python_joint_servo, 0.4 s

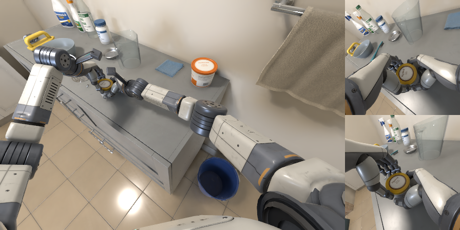R joints 62 -6 -73 43 -138 20 -97, 603 196 18, 8 81 -58, 100 -10 0, 54, tips 17 14 124, 24 83 125, 8 84 125, -10 42 56, -22 42 51. L joints 54 30 -31 75 39 -76 24, 605 206 57, 0 -14 -99, -100 -5 1, 60, tips 14 -10 124, 21 -88 125, 3 -82 125, -12 -79 122, -27 -81 109. Torso joints 537. Camera 111 -12 468, 57 -10 -82, -17 -99 0
right.servo_j([1.078, -0.106, -1.281, 0.752, -2.404, 0.357, -1.689])
right.gripper.move(0.054)
right.move_thumb(0.017, 0.014, 0.124)
right.move_index(0.024, 0.083, 0.125)
right.move_middle(0.008, 0.084, 0.125)
right.move_ring(-0.010, 0.042, 0.056)
right.move_little(-0.022, 0.042, 0.051)
left.servo_j([0.944, 0.517, -0.542, 1.302, 0.687, -1.330, 0.416])
left.gripper.move(0.060)
left.move_thumb(0.014, -0.010, 0.124)
left.move_index(0.021, -0.088, 0.125)
left.move_middle(0.003, -0.082, 0.125)
left.move_ring(-0.012, -0.079, 0.122)
left.move_little(-0.027, -0.081, 0.109)
torso.move(0.537)

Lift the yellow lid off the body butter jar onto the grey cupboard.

right.servo_j([1.073, -0.119, -1.321, 0.711, -2.376, 0.332, -1.692])
right.gripper.move(0.039)
right.move_thumb(0.020, 0.064, 0.104)
right.move_index(0.022, 0.053, 0.119)
right.move_middle(0.006, 0.055, 0.116)
right.move_ring(-0.011, 0.043, 0.056)
right.move_little(-0.021, 0.041, 0.052)
left.servo_j([0.983, 0.509, -0.539, 1.286, 0.693, -1.354, 0.410])
left.gripper.move(0.000)
left.move_thumb(0.017, -0.052, 0.114)
left.move_index(0.021, -0.057, 0.121)
left.move_middle(0.004, -0.065, 0.122)
left.move_ring(-0.012, -0.074, 0.122)
left.move_little(-0.027, -0.076, 0.109)
